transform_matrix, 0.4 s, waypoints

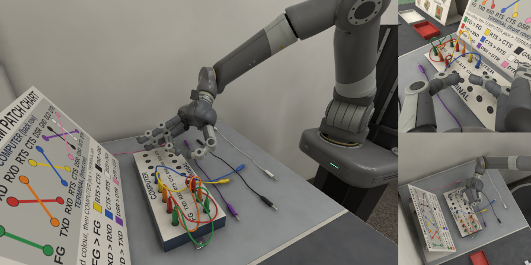R 675 42 912, 51 67 -54, 80 -60 3, 16, tips 0 -21 158, 30 117 163, 0 18 160, -30 124 158. Base. Camera 766 479 1213, -26 -85 -46, -96 29 1
matrix: 0.303 0.803 0.513 0.675 0.451 -0.595 0.665 0.042 0.840 0.029 -0.543 0.912; gripper: 0.016; thumb: 0.000 -0.021 0.158; index: 0.030 0.117 0.163; middle: 0.000 0.018 0.160; ring: -0.030 0.124 0.158
base: 0.000 0.000 0.000

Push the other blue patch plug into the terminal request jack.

matrix: 0.554 0.664 0.502 0.623 0.529 -0.747 0.403 0.040 0.642 0.042 -0.765 0.911; gripper: 0.018; index: 0.030 0.124 0.158; ring: -0.030 0.125 0.157
